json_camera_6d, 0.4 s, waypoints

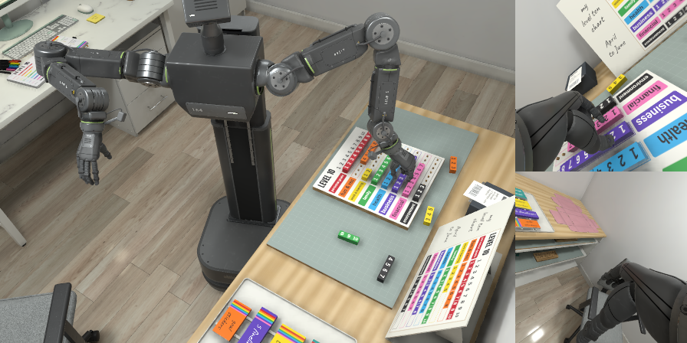R -447 -7 1359, 7 66 75, -21 74 -64, 81, tips 13 -10 103, 18 89 104, 3 90 105, -11 90 102, -24 88 86. L 468 22 1545, 7 66 75, -88 -32 36, 13, tips 13 -22 104, 13 -58 105, 5 -37 62, -8 -34 55, -18 -33 49. Base. Camera 2099, -8 -66 -75
{"right": {"position": [-0.447, -0.007, 1.359], "rotation": [0.975, 0.110, -0.194, -0.210, 0.742, -0.636], "gripper": 0.081, "thumb": [0.013, -0.010, 0.103], "index": [0.018, 0.089, 0.104], "middle": [0.003, 0.090, 0.105], "ring": [-0.011, 0.090, 0.102], "little": [-0.024, 0.088, 0.086]}, "left": {"position": [0.468, 0.022, 1.545], "rotation": [-0.474, 0.684, -0.555, -0.878, -0.318, 0.359], "gripper": 0.013, "thumb": [0.013, -0.022, 0.104], "index": [0.013, -0.058, 0.105], "middle": [0.005, -0.037, 0.062], "ring": [-0.008, -0.034, 0.055], "little": [-0.018, -0.033, 0.049]}, "base": [0.000, 0.000, 0.000]}

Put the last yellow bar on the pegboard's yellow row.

{"right": {"position": [-0.447, -0.007, 1.359], "rotation": [0.975, 0.110, -0.194, -0.210, 0.743, -0.635], "gripper": 0.081, "thumb": [0.013, -0.010, 0.103], "index": [0.018, 0.089, 0.104], "middle": [0.003, 0.090, 0.105], "ring": [-0.011, 0.090, 0.102], "little": [-0.024, 0.088, 0.086]}, "left": {"position": [0.545, 0.107, 1.467], "rotation": [-0.412, 0.699, -0.584, -0.908, -0.261, 0.328], "gripper": 0.013, "thumb": [0.013, -0.022, 0.104], "index": [0.013, -0.058, 0.105], "middle": [0.005, -0.037, 0.062], "ring": [-0.008, -0.034, 0.055], "little": [-0.018, -0.033, 0.050]}, "base": [0.000, 0.000, 0.000]}
